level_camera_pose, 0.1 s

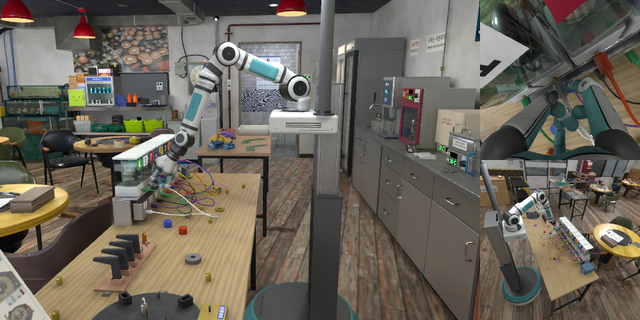R -392 447 1611, -60 80 3, 80 60 -4, 39, tips 0 28 100, 14 2 144, 16 22 108, -16 22 108, -13 1 143. Base. Camera 1418, 0 21 98, 100 1 0
R402612653440580503580560496039t500500500i500500500m500500500r500500500l500500500 B500500500

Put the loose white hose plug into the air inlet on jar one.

R401612653440580504580560496038i483499491m500500501l516498491
